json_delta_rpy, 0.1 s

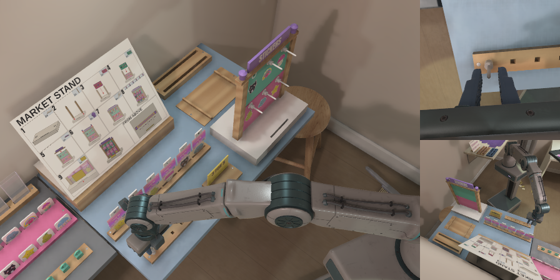R 403 614 58, 0 -1 -100, 44 -90 1, 22. Base. Camera -56 643 1218, 52 -23 -83, -40 -92 1

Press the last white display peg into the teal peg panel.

{"arm": {"position": {"x": 0.0, "y": 0.1, "z": -5.5}}}
